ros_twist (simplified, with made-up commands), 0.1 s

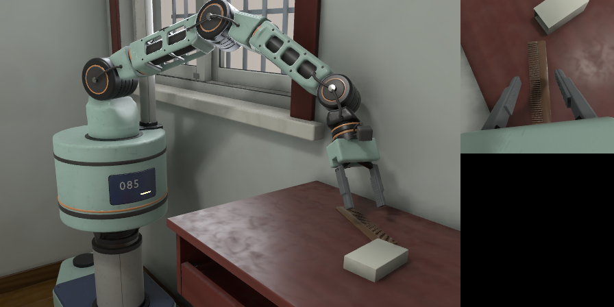R 839 171 41, 54 -22 -82, -33 -94 3, 58. Camera 1332 -500 350, -78 57 -26, 58 81 1

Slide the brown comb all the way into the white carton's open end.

twist: {linear: {x: 0.001, y: 0.000, z: -0.010}, angular: {x: 0.10, y: 0.03, z: -0.16}}
gripper: {position: 0.058}
